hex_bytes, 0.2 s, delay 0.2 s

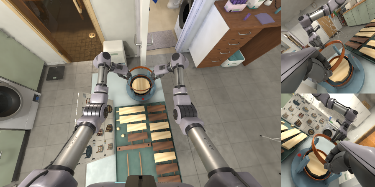R 110 678 388, -20 98 0, -98 -20 1, 0, tips 15 43 124, 21 55 125, 5 55 126, -12 43 56, -28 40 51. L -106 679 390, 20 98 -1, -98 21 1, 0, tips 15 -41 123, 21 -52 125, 5 -52 125, -12 -43 56, -28 -40 51. Base. Head 0 69. Camera 856, 0 93 36, 100 0 0

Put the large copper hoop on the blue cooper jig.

8007D68587FE7C87F1FFF8008008008008008008008008008008008008008008008007F98548017CC80BFFF800800800800800800800800800800800800800800800800800800800800
